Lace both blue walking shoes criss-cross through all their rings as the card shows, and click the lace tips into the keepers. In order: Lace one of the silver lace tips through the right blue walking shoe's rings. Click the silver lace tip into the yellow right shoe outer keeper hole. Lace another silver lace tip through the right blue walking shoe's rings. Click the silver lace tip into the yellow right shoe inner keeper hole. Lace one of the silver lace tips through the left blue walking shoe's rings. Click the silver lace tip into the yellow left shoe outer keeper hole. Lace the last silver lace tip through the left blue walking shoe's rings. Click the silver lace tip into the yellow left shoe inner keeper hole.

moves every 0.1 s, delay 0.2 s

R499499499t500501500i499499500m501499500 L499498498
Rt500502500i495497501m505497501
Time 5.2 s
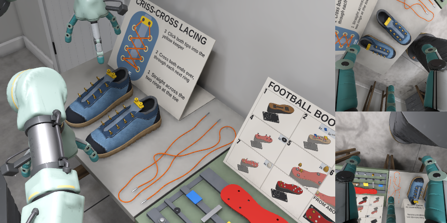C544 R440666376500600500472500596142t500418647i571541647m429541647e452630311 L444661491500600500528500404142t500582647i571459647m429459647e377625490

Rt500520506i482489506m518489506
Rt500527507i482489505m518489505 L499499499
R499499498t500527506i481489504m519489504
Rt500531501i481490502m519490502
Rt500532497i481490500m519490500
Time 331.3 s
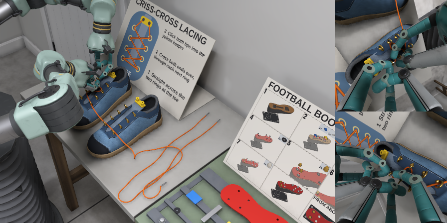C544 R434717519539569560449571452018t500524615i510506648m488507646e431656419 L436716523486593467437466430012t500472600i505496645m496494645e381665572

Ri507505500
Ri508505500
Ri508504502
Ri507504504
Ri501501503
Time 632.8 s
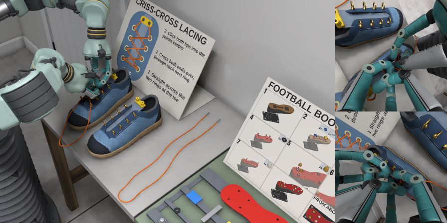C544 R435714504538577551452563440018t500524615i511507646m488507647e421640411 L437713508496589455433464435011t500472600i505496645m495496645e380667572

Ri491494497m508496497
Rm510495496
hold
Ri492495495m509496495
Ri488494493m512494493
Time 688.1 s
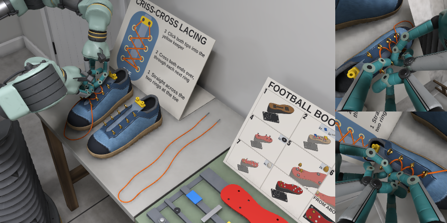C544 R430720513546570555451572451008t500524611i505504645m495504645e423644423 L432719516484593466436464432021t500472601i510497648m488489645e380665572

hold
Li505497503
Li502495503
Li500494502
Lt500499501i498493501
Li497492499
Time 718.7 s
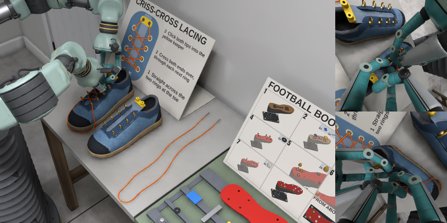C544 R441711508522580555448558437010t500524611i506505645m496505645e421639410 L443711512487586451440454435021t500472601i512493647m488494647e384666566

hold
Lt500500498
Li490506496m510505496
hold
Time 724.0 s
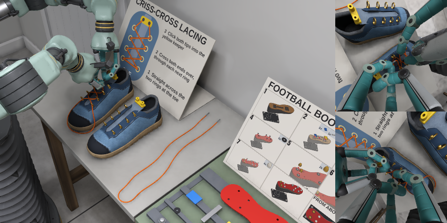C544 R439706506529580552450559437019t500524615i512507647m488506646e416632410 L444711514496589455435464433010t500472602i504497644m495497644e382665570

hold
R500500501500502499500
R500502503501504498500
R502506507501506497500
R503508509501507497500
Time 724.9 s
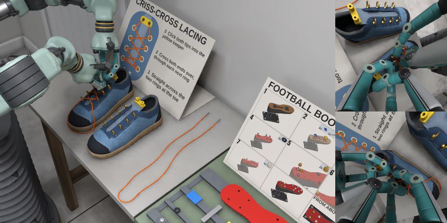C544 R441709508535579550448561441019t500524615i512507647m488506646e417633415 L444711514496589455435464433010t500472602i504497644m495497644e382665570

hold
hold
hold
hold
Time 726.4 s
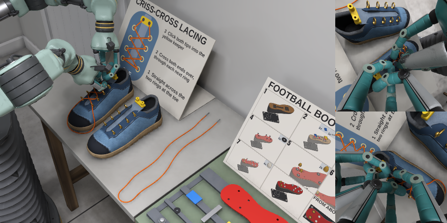C544 R441711510537578550447562442018t500524615i512507647m488506646e418634416 L444711514496589455435464433010t500472602i504497644m495497644e382665570

Ri490495494m508496496
Ri485493491m512495493
Ri484493489m515494490
Rt500500497i483494489m517495489
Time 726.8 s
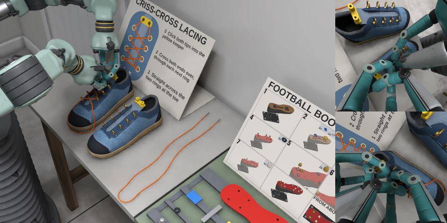C544 R441711509537578550447562442010t500524615i507503645m493503645e418634416 L444711514496589455435464433010t500472602i504497644m495497644e382665570

Ri482496489m518496489 Lt500500498i497502498m504502498
Rt500500497i482497489m519498489 Li495503497m507503497
Li494504496m510505496
Li491505495m512505495
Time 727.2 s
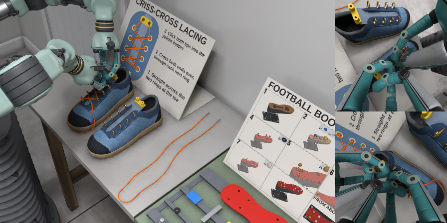C544 R441711509537578550447562442008t500524612i506501644m494501644e418634416 L444711514496589455435464433010t500472601i505497644m495497644e382665570

R500499500 Li489506493m513506493
Lt500500501i486506491m514506491
hold
hold
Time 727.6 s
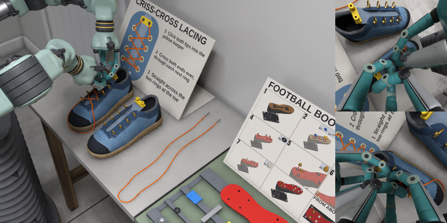C544 R441711509537578550447562442008t500524611i506501644m495502644e418634416 L444711514497589455435464433009t500472600i506499645m497499645e382665570

Rt500500502i509505502m491505502
Rt500500499i508505500m492505500
hold
Ri506503501m493503501
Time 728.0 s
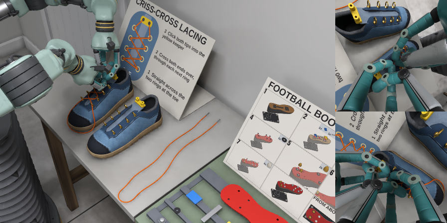C544 R441711509537578550447562442012t500524612i509503645m493504644e418634416 L444711514496589455435464433009t500472601i506500644m496500644e382665570

Ri501501502m498501502
Rt500499501i499500502m501500502
Ri497500501
Rt500500501
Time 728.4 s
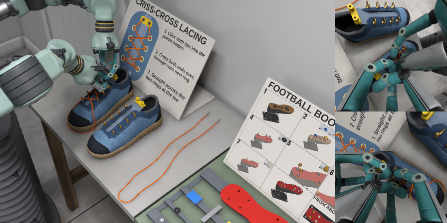C544 R441711510537578550447562442022t500524610i515507646m485507646e418634416 L444711514496589455435464433010t500472601i506502644m496502644e382665570

Rt500500502
Rt500500502m501500500
Rt500500502
Rt500500502
hold
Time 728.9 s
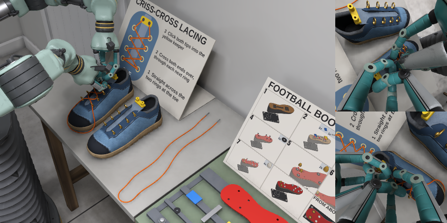C544 R441711510537578550447562442019t500524613i512507647m488507646e418634416 L444711514496589455435464433010t500472601i506502644m496502644e382665570

hold
R499498499
hold
R499497499
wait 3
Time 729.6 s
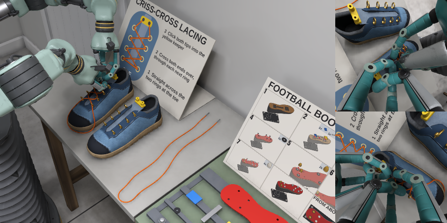C544 R441711509537578550447562442018t500524615i512507647m488507646e418634416 L444711514496589455435464433010t500472601i506502644m496502644e382665570

hold
Ri492495498m510495497
Ri490494496m510495496
hold
Ri488495494m510495495
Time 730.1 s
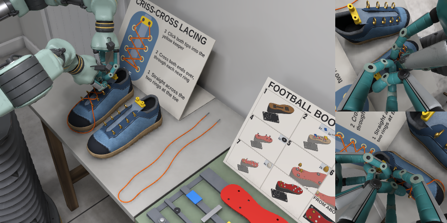C544 R441711509537578550447562442016t500524615i511506646m490506646e418634416 L444711514496589455435464433010t500472601i506502644m496502644e382665570

Ri484494491m514494492
R499499500i483495489m515494491
Rt500500497i482496489m517495489
Rt500500496i481498489m518496489
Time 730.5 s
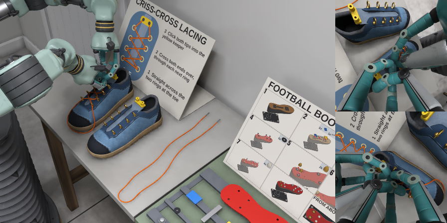C544 R441711509537578550447562442011t500524615i508502645m493503645e418634416 L444711514496589455435464433010t500472601i506502644m496502644e382665570

Ri480500488m518497489 Lt500500501i494495498m502495498
Li491492496m502491498
Li489491495m503488498
Rt500500501i495500498m505498498 Lt500500498i488492494m507490496
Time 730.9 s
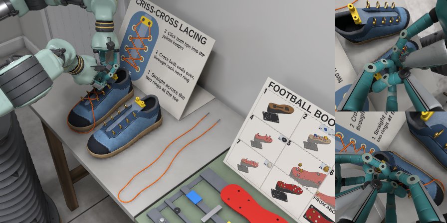C544 R441711509537578550447562442007t500524612i505501644m495502644e418634416 L444711514496589455435464433010t500472601i506502644m496502644e382665570

Ri493500496m508498496 Li486495493m511493496
Rt500500502i490500495m511497495 Li485499492m515497495
Rt500500502i488500493m514498492
Rt500500501i485500491m517498490
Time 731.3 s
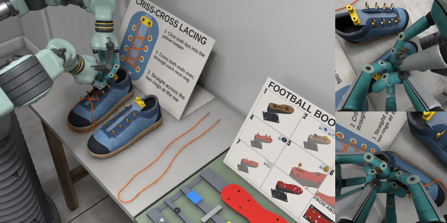C544 R442711510537578551447562442008t500524611i505501644m494501644e418634416 L443711513496589454435463434013t500472601i504494643m493494643e382665569

Rt500500498i501506498m499505498 Lt500500501i497506498m505507498
Rt500500497i505508500m494507500 Lt500500502i495510496m507511496
Ri506508500m493506500 Li492513494m508512495
Ri511506502m489505502 Li489509493m511510493
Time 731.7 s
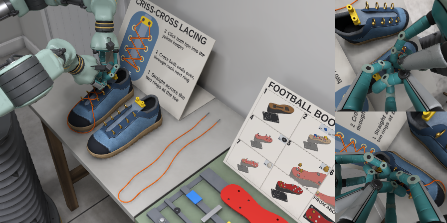C544 R442711510537578551447562442008t500524613i506502644m495502644e418634416 L443711513496589455435463434012t500472600i505495644m495495644e382665569

Ri508501502m488503503 Li486504493m512504493
Rt500500501i502497502m497499502 Lt500500498i484496492m513496493
Ri497497501m503498501
Rt500500502i496498501m506498500
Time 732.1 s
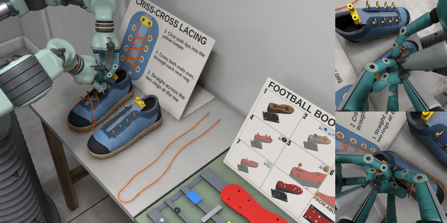C544 R441711510537578551447562442024t500524610i515510645m484509645e418634416 L444711514496589455435464433014t500472602i505506643m496506643e382665570

Rt500500502
Rt500500503
hold
Ri499500500m501500500
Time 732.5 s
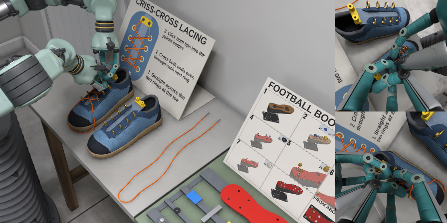C544 R441711509537578550447562442019t500524613i513507646m487507646e418634416 L444711514496589455435464433010t500472600i504501644m495501644e382665570

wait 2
R498497498
R498496497500499501500e498498499
R497493494499497501500
R496491492499495502500
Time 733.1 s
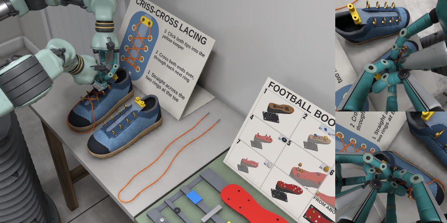C544 R441711509537578550447562442018t500524615i512507646m488507646e418634416 L444711514496589455435464433009t500472600i504501644m495501644e382665570

R496489491499494502500
R496489491499495502500
R496490492499496502500
R497493495499497501500
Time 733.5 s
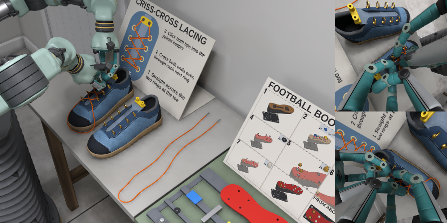C544 R441709508534579551448561440018t500524615i512507646m488507646e416632413 L444711514496589455435464433010t500472600i504501644m495501644e382665570

R498495497
hold
hold
hold
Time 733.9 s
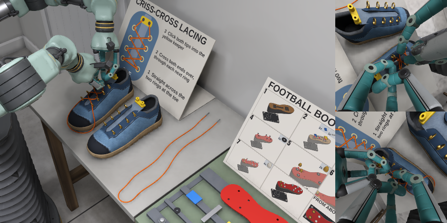C544 R440706506530580552450559437018t500524615i512507646m488507646e416631410 L444711514496589455435464433010t500472600i504501644m495501644e382665569

hold
R499500501499502503500
R500502504497505505500
R502504507495508508500
R502505509493510510500
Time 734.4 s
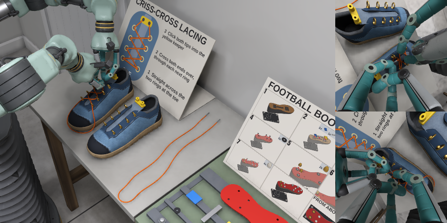C544 R440706505530581551449559437018t500524615i512507646m488507646e416631410 L444711514496589455435464433010t500472600i504501644m495501644e382665569

R502506509494509510500
R501507507495507507500
R500507504
R500505502
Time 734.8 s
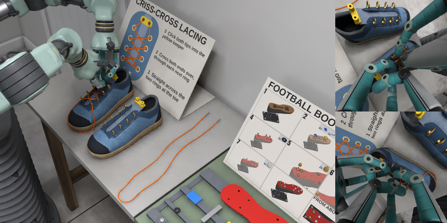C544 R441708508526586543438549439018t500524615i512507646m488507646e416632417 L444711514496589455435464433010t500472600i504501644m495501644e382665569

R499502500
hold
hold
Ri491494496m510495496
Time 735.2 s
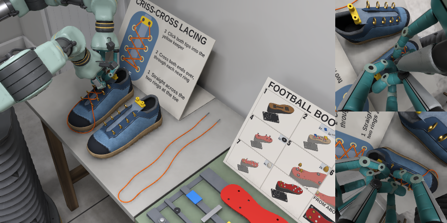C544 R441710509524588540434545440018t500524615i512507646m488507646e417633420 L444711514496589455435464433010t500472600i504501644m495501644e382665570

hold
hold
Ri494497498m504497498
Ri491497496m507497497
Rt500500499i488496494m509496495
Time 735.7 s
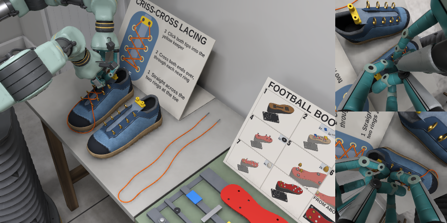C544 R441710509524588540434545440009t500524615i506502644m495503644e417633420 L444711514496589455435464433010t500472600i504501644m495500644e382665570

Ri486496492m513495493
Ri484496490m515495491
Ri482497488m516496490 Lt500501499i497498498m504498498
Li495497496m507498496
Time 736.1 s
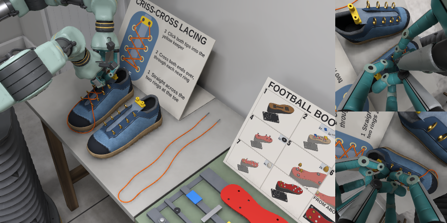C544 R441710509524588540434545440008t500524614i505501645m494501644e417633420 L444711514496589455435464433009t500472600i504500644m495500644e382665570

Li494496495m509497494
Lt500500501i491497494m511498493
Li487498494m513499493
Lt500499502i484500493m515501492
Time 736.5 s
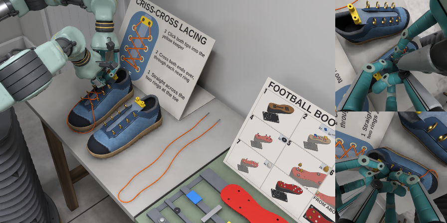C544 R441710509524588540434546440007t500524614i505501644m495501644e417633420 L444711514496589455435463434010t500473599i506498643m495498643e382665570

Rt500500498i509505502m491505502
Ri508505500m492505500
Rt500500499
Ri506504502m495504502
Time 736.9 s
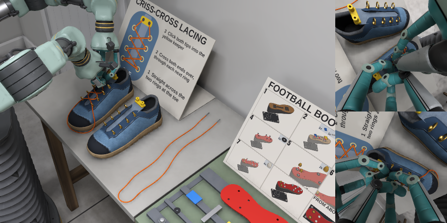C544 R441710509524588540434546440008t500524613i505501644m494501644e417633420 L444711513496589455435463434011t500472601i505497644m495497644e382665570

Rt500500501i502502502m499502502
Rt500500502i500501502m501501502
Rt500500502i498500501
hold
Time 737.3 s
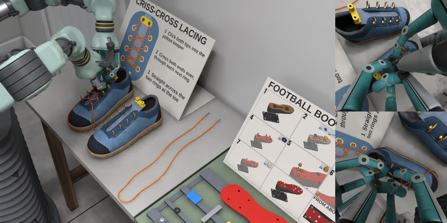C544 R441710509524588540434546440020t500524613i513507646m487506646e417633420 L444711514496589455435464433012t500472601i505496644m495496644e382665570

Rm501500500
hold
hold
hold
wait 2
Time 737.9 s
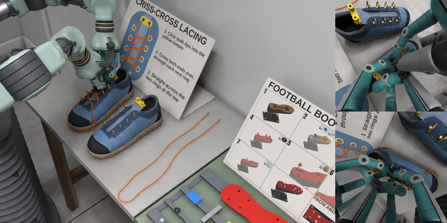C544 R441710509524588540434546440018t500524614i512506647m488506647e417633420 L444711514496589455435464433012t500472601i505496644m495496644e382665570

R501500501
R502500502
R502500502
hold
hold
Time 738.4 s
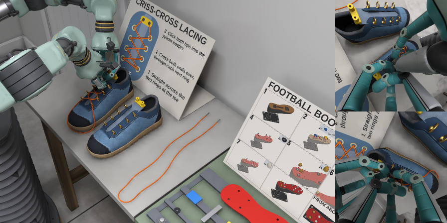C544 R441710509524588540434546440018t500524614i512506646m488506647e417633420 L444711514496589455435464433012t500472601i505496644m495496644e382665570

hold
Ri490495496m510495496
hold
hold
hold
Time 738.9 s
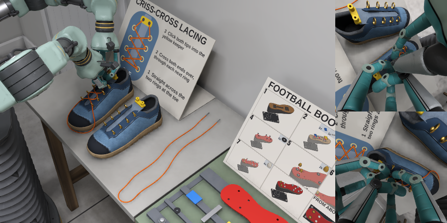C544 R442711510524588540434546440012t500524614i507504645m493504645e417634421 L444711514496589455435464433012t500472601i505496644m495496644e382665570

Ri493497497m507497497
Rt500500499i490496495m510496495
Rt500500498i488495493m513495493
Ri485495491m515495491
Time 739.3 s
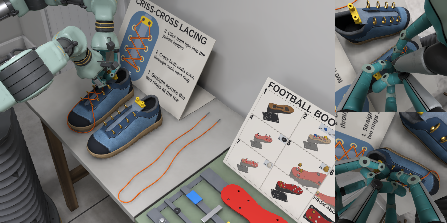C544 R442711510524588540434545440008t500524614i505502645m494502645e417634421 L444711514496589455435464433012t500472601i505496644m495495644e382665570

Ri483495489m517495489
Rt500500501i482496489m518497489
hold
hold
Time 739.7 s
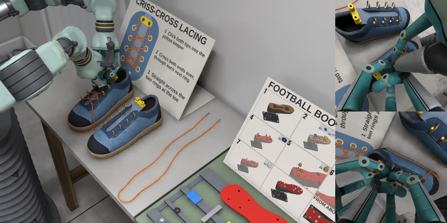C544 R442711510524588540434545440007t500524612i505501645m495501645e417634421 L444711514496589455435464433012t500472601i505495644m495495644e382665570

hold
hold
Lt500501498i509495501m491495501
Li508495500m492496500
Rt500500498i496500497m504500497 Lt500500499i508496499m492496499
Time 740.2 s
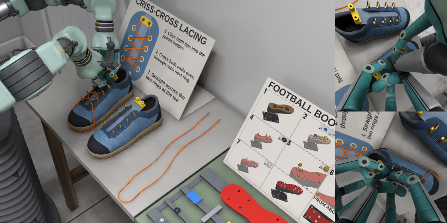C544 R442711510524588540434545440008t500524613i505501645m495501645e417634421 L444711514496589455435464433012t500472601i505495644m495495644e382665570

Rt500500499i493501496m506501496 Li506497501m494498501
Ri491501494m508501495 Lt500500501i502501502m499500502
Rt500499501i488500492m510501493 Lt500500502i499502503m501502503
Rt500499502i486499491m513500492
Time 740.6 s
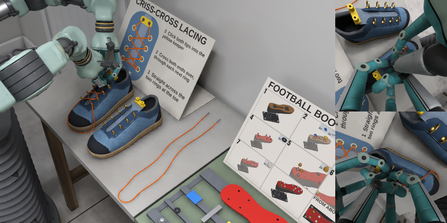C544 R442710510524588540434546440008t500524612i505501644m495501644e417634421 L444711514496589455435463434023t500472600i512491644m488491644e382665569

Rt500500501i484498490m516499491
Lt500500501i499501500
hold
Li500501500
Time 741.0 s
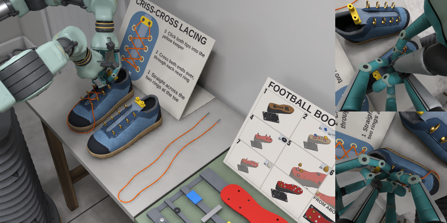C544 R442711510524588540434546440008t500524614i505503643m494503643e417634421 L444711514496589455435464433022t500472602i512492647m488492647e382665570

hold
hold
R498500498502501502500 L500496501t500500499
R497501497503502505500 L502494502
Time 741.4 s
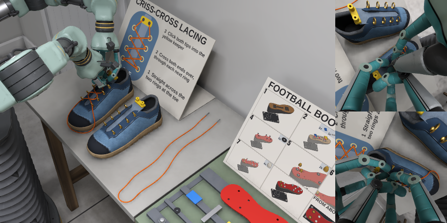C544 R442711510524588540434546440008t500524613i505503643m494502644e417634421 L444711514496589455435464433021t500472603i512493647m488493647e382665570

R495504494505505509500 L507493504503500502500t500499500
R495506493506506511500 L512494505505500504500t500500501
R496507492506506511500 L514497504507500505500
R499508493505505509500 L512499503507500504500
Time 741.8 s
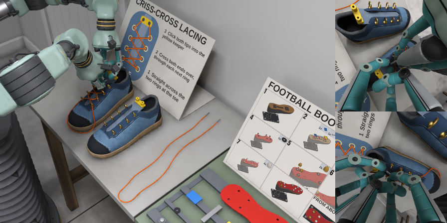C544 R441712509520588543430543444008t500524614i505503643m494502644e418635418 L445710515495590456435464433022t500472602i512493647m488493647e382664568

R501507494 L507500501t500500498
R502505496502501502500
R501502498
hold
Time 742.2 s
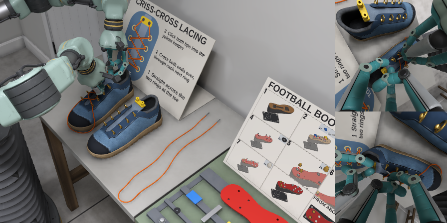C544 R441714507514587547423539450008t500524613i505503643m494502644e421640414 L449710516491592462437465431021t500472602i512493647m488493647e387661560

Lt500500501
hold
Lt500500502
Lt500500501
R499500500501501501500 L499499499502500501500
R500500500504502504500 L499499499505500503500t500500498
